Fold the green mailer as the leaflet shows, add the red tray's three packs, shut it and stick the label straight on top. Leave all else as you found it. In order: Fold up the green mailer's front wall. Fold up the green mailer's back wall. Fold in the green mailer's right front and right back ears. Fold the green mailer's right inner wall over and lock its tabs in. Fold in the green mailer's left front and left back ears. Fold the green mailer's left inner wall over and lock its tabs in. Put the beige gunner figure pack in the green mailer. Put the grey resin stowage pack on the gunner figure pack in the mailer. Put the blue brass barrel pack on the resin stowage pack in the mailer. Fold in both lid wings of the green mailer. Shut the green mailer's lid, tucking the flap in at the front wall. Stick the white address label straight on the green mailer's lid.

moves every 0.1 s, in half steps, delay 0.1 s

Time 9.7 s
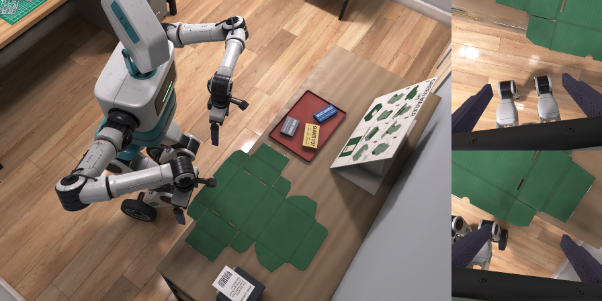C562 R478815366500600500473500404128e404750349 L504815442500600500473500404128e517760515

hold
R500494500 L500494500
R500480500e500482500 L500480500e500482500
R500464500e500464500 L500464500e500464500
R500454500e500454500 L500454500e500454500
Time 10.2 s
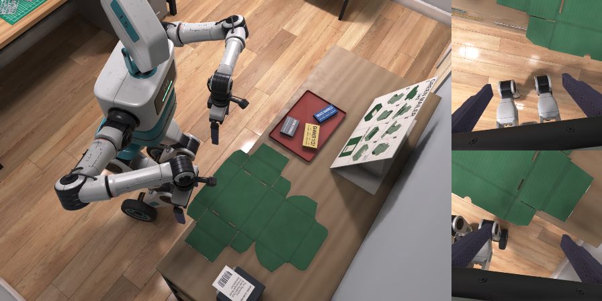C562 R478812366500600500473500404128e404749349 L504811442500600500473500404128e517758515

R500450500e500454503 L500452500e498454499
R500454500e500458503 L500454500e498458499
R500464500e500464500 L500464500e500464500
R500480500e501470496 L500478500e504470501
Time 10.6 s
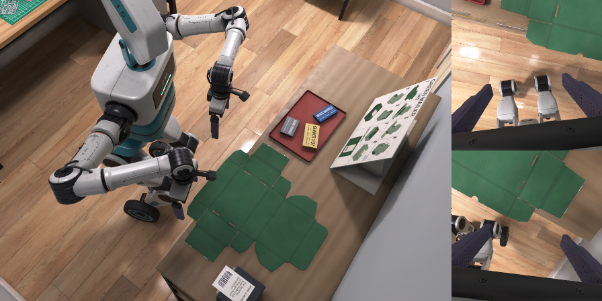C562 R478801366500600500473500404128e404739350 L504801442500600500473500404128e517748515

hold
hold
hold
hold
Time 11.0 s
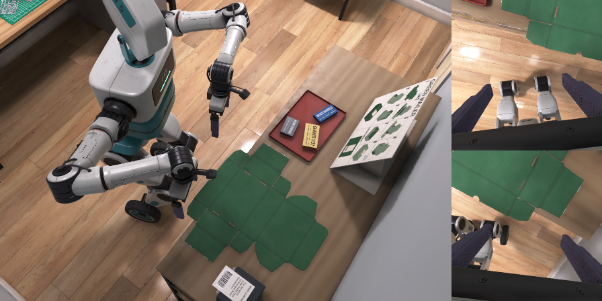C562 R478800366500600500473500404128e404735349 L504800442500600500473500404128e517744515

hold
L500500500 B497500500
B487500501
B473500502
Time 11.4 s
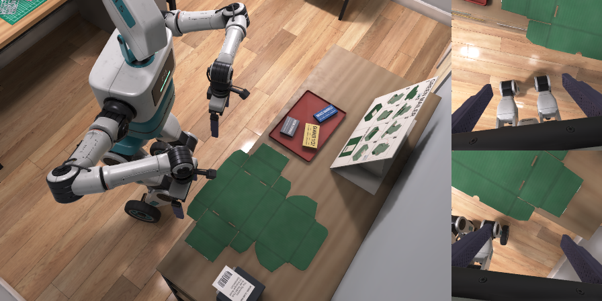C562 R477800366500600500473500404128e404735349 L504800442500600500473500404128e517744515

B460500504
B450500505
B444500505
B441500505
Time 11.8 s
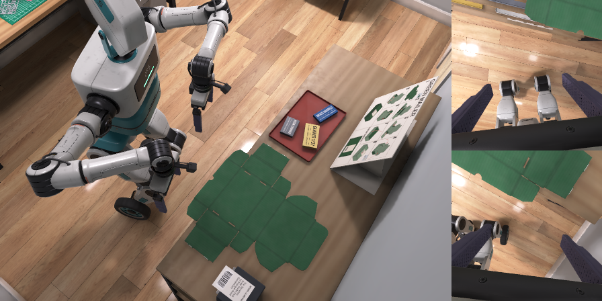C562 R460800372500600500474500403128e390735353 L486800448500600500474500403128e501745521

B441499505
B444499505
B451500504
B462500503
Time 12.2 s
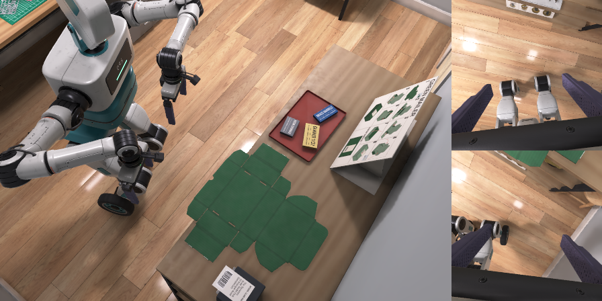C562 R437800379500600500476500403128e367735360 L461799456500600500476500403128e475744528

B474500502
B488500501
B498500496
B502500485
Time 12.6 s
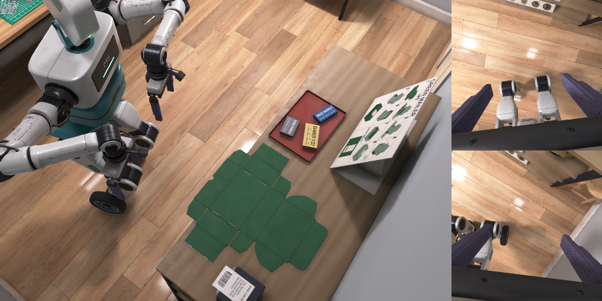C562 R428800382500600500476500403128e355735362 L452799459500600500476500403128e463744532

B502500471
B501500457
R497500497 L497500497 B501500446
B501500437
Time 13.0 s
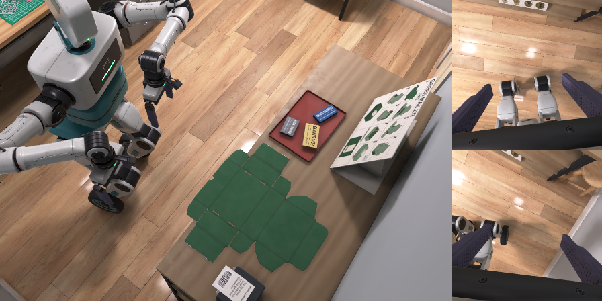C562 R415800374500600500464500407128e340735364 L448800448500600500464500407128e468744519

R498500499 B502500431
B502500428
B502500427
B502500429
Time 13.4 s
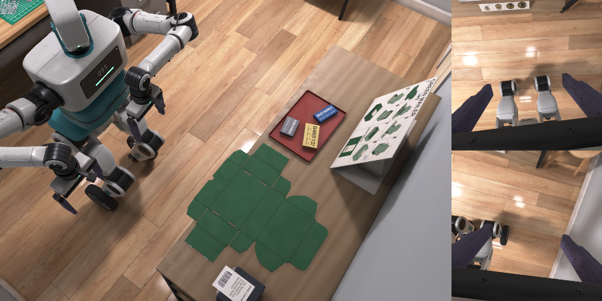C562 R392800367500600500447500415128e320736370 L439800433500600500447500415128e472744502

B502500434
B502499443
B501499453
B501500464
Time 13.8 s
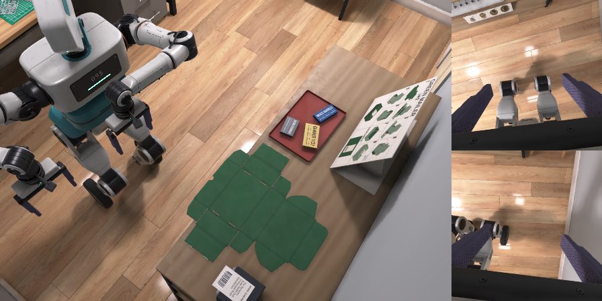C562 R368800364500600500432500427128e297736381 L427800419500600500432500427128e472744480

R502500501 B501500477
hold
R503500500 L503500500 B507500502
B519501507
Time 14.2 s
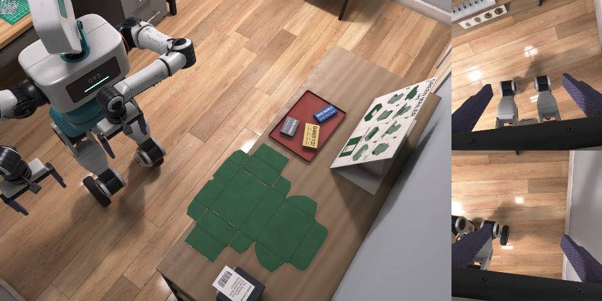C562 R361800364500600500428500431128e290736387 L423800416500600500428500431128e471744472

R504500498 B533501511
B544500516
B553500519
B559501520
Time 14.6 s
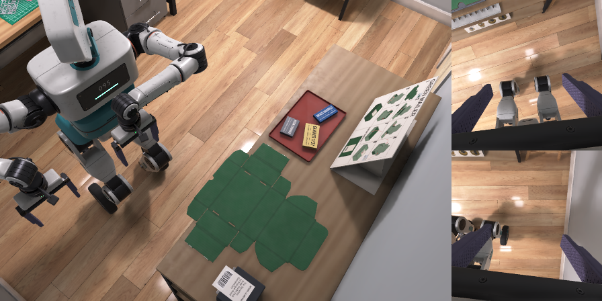C562 R378800353500600500431500428128e303735375 L437799407500600500431500428128e481744467

B562502521
L502500501 B560502521
B556501520
B548500517
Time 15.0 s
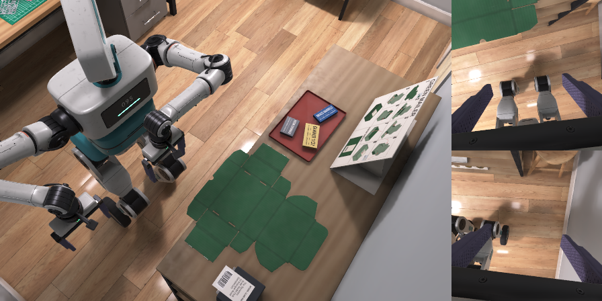C562 R406800335500600500436500424128e329735353 L462800393500600500436500423128e502744455

B539500514
B527501510
B513501505
hold
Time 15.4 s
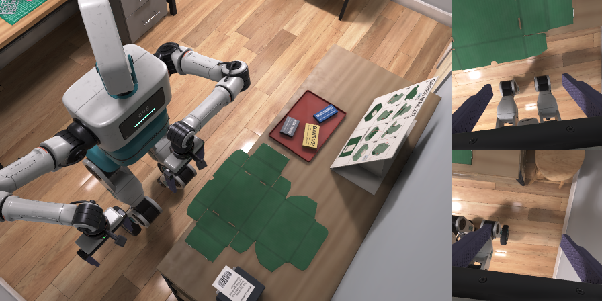C562 R423800325500600500439500421128e348735338 L477800386500600500439500421128e516744449

hold
hold
hold
hold
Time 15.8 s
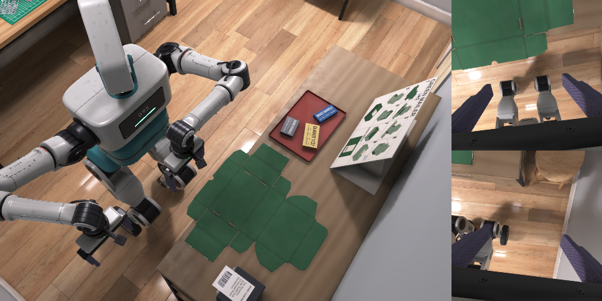C562 R423800326500600500439500421128e349735338 L477799386500600500439500421128e516744449

L500500500
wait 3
R500500500500500500460 L502500501502496501460
R500500500500500500460 L513506503507476508460
R500500500500500500460 L526512503510452516460
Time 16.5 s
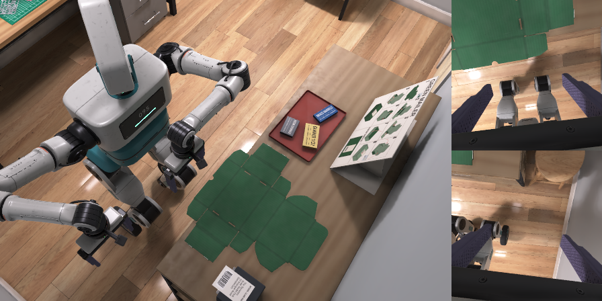C562 R423800326500600500439500421128e349735338 L477799386500600500439500420128e516745449

L529514503515442520500
L529512503515442520500
R500500500500500500460 L529512503513442518460
R500500500500500500460 L530512501513442518460
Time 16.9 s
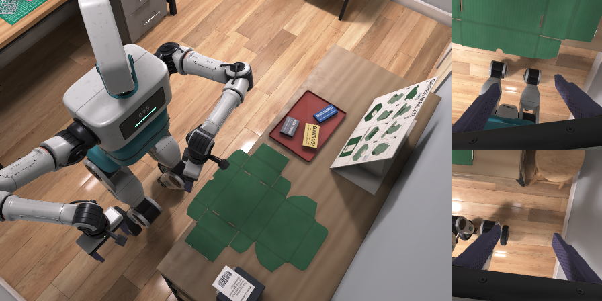C562 R423800326500600500439500421088e349735338 L483802387482598508481504402080e521750452

R500500500500500500460 L528512500515442520460
R500500500500500500460 L528510500515442520460
L530510498513442518468
R500500500500500500476 L531510497513442518500e519516528
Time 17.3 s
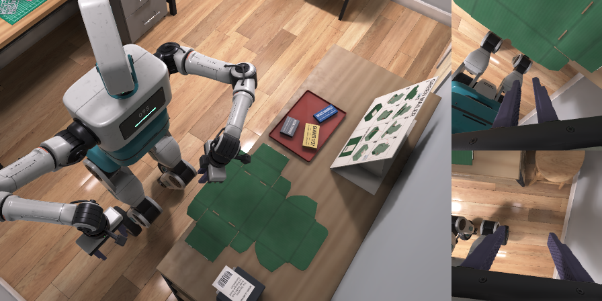C562 R423800326500600500439500421068e349735338 L489805387467594507518514403012e524754455

L530512498515442520500e517512527
L529510495515442520500
L529510495513442518500
L532510495513442518500
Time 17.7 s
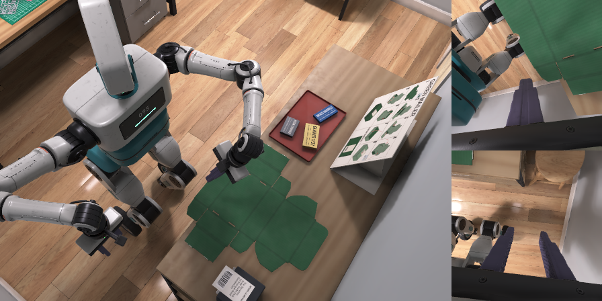C562 R423800326500600500439500421043e349735338 L496807386451587499555530422000e528757461

L532512495515442520500
L533512494515442520500
L533510494513442518500
L533510494513442518500
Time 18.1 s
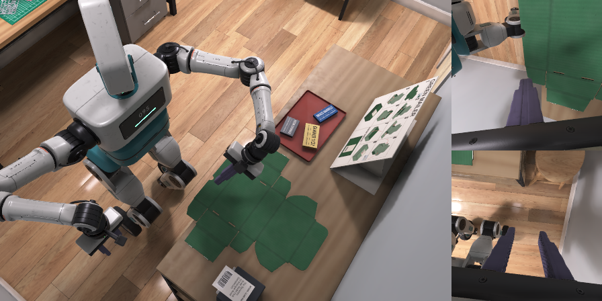C562 R423800326500600500439500421044e349735338 L504810385442580482579549462000e532763472

L535512495515442520500
L538512494515442520500
L538510494515442520500
L538510494513442518500e506498543
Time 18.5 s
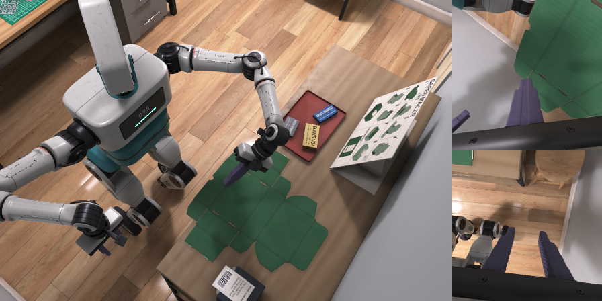C562 R423800326500600500439500421044e349735338 L511812383442574467579561499000e534765479

L538512494513442518500e504492539
L539512493515440520500e503496538
L541512494515440520500e501496537
L539512496515446517500
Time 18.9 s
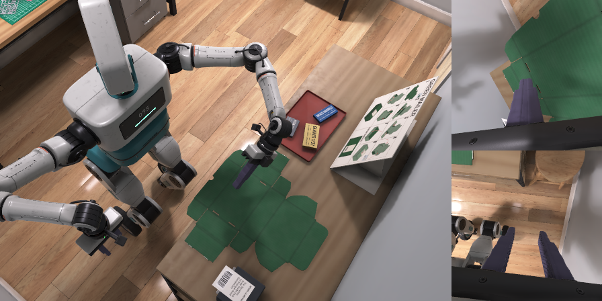C562 R423800326500600500439500421044e349735338 L519814382450571451560570539000e535764488

L524508499508468509500
L508502499503488503500
L500500500
hold
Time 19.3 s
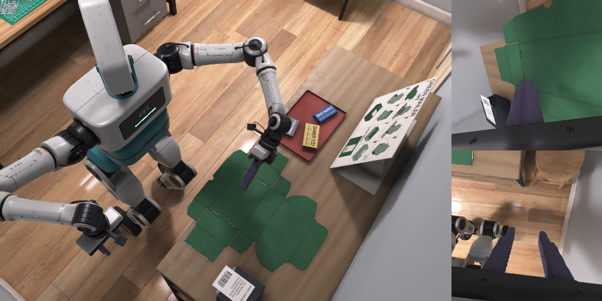C562 R423800326500600500439500421044e349735338 L525816381458571443542571557000e535763493

hold
R500500500500502500500
R498502499501506498500
R495504496503512497500
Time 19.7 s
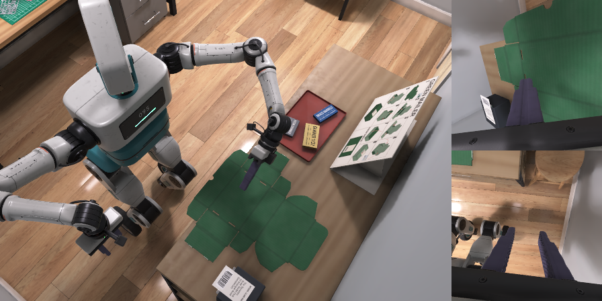C562 R423800326500600500438500422044e349735338 L525816382458571443542570557000e535763493

R493508492502516494500
R492510491503522493500
R492514491506528492500
R493518492508532491500
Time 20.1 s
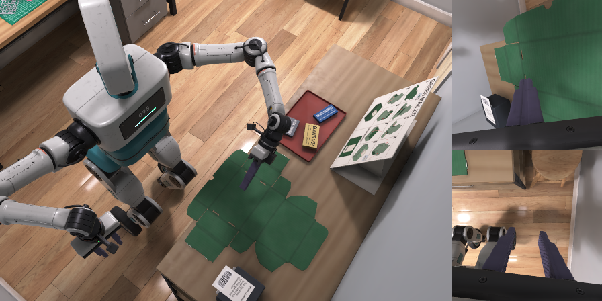C562 R421802324506600503425507434044e344742337 L524816382458571443542571557000e535763493

R497522495510536490500
R500528497512540489500e478552495
R507532501514542488500e478558495
R518534507517542488500e488568490
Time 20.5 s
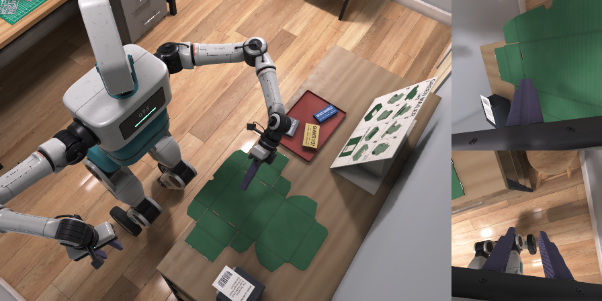C562 R421808323517598509410519460044e339754336 L524816382458571443542571557000e535763493

R528536513520542491500e500574484
R539536519523540490500e509580479
R550536527525538492500e519586479
R564532539526536493500e537582476
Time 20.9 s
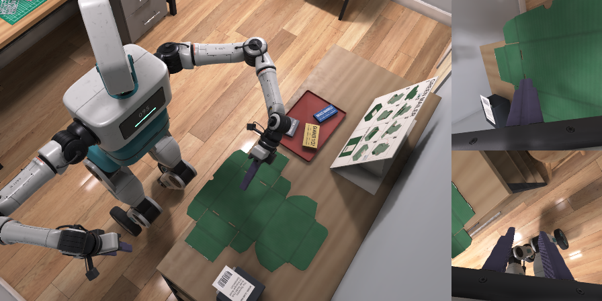C562 R428815326527595517405529489044e339767334 L524816382458571443542570557000e535763493

R576528549527534496500e547576476
R587518557524530496500e564568475
R593510567523526500500e578558473
R595502577520522503500e591546473
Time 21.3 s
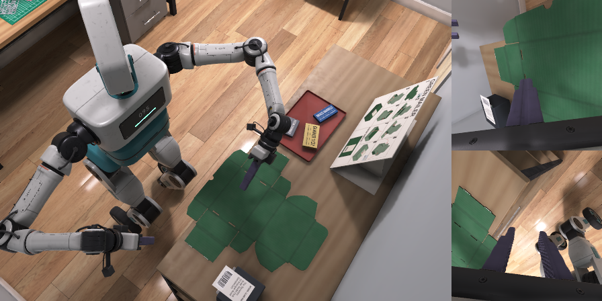C562 R446820338535590528407531518044e350784328 L524816381458571443542570557000e535763493

R596494585517518504500e601532476
R592488592512516504500e610516481
R586484595507514508500e615500485 L500500500
R577480598502514507500e613484491
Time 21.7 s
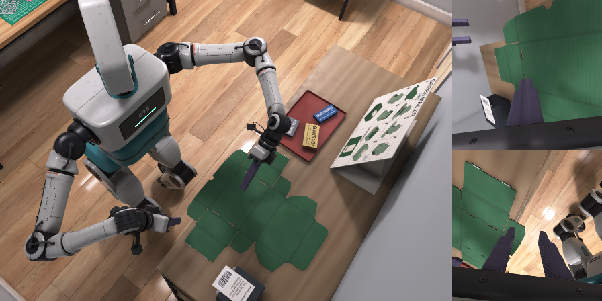C562 R466819357535588533409524533044e373792323 L524816381458571443542570557000e535763493

R569480596497514507500e617470499
R556482594492512507500e613454506
R545484588488512506500e602444513
R537488579482514503500e596436521
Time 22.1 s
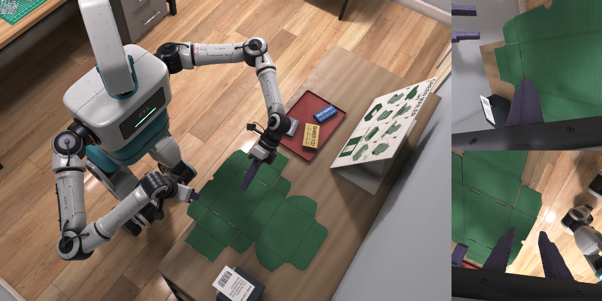C562 R481815378532591525411520541044e399785322 L525816381458571443542570557000e535763493

R530492568479516501500e591428527
R525498558478516498500e577430531
R519498546478516498500e570426541
R515498535477516494500e559426542
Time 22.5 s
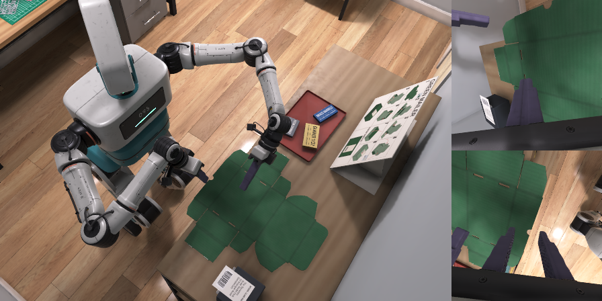C562 R487813392533594506416526547044e420770328 L525816381458571443542571557000e535763493

R511504524478514492500e548434546
R510502516478514492500e540436545
R508504509479514491500e535444546
R508502506482512491500e526450541
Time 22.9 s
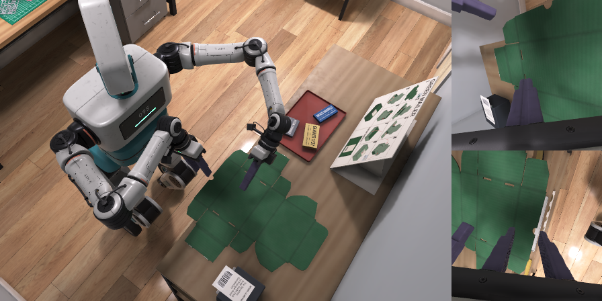C562 R490814397538591483424541551044e433752340 L524816381458571443542570557000e535763492

R507502501485510490500e520458536
R507500498486508492500e515466530
R505500497489506494500
R503500497493504497500e506482518
